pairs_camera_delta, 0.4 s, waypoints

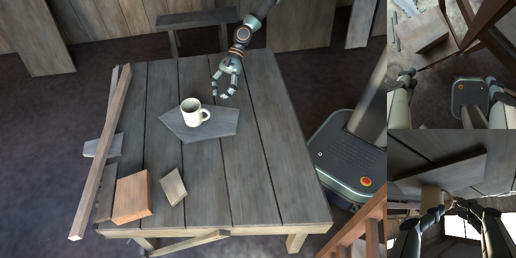R 103 -140 1094, -37 93 8, 82 36 -45, 21, tips 0 -20 146, 12 18 146, -12 18 146. L 658 128 730, -2 71 70, -70 -51 50, 126, tips 0 75 145, 12 -74 147, -12 -74 147. Camera 1599, -16 -57 -81

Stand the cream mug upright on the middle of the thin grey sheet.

R: position x=+8 y=-25 z=-9 rotation rx=-0.2 ry=+0.0 rz=+0.0 grip=+1 thumb thumb_x=+0 thumb_y=+0 thumb_z=+0 index index_x=+0 index_y=+0 index_z=+0 middle middle_x=+0 middle_y=-1 middle_z=+0 | L: position x=+0 y=+0 z=+0
